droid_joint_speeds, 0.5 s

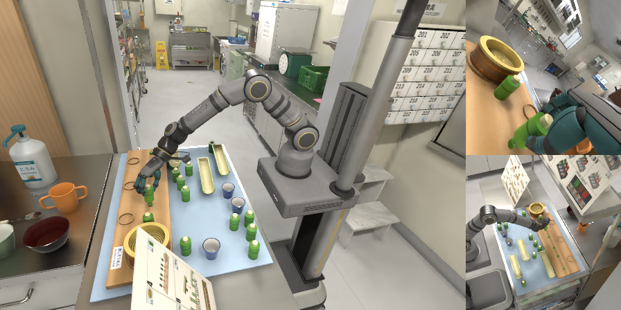R joints 6 41 -2 89 -104 -34 76, 620 42 93, 17 13 -98, 79 58 22, 26, tips 12 18 104, 18 57 106, 3 56 104. Torso joints 579. Base. Camera 534 706 651, -25 -81 -54, -97 25 6

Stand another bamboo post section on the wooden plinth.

[-0.01, 0.11, -0.02, -0.08, -0.03, -0.02, 0.04, 0.87, 0.000, 0.000, 0.000, 0.000, 0.000, 0.000, 0.000, 0.000, 0.000, 0.000, 0.000, 0.000, 0.000]
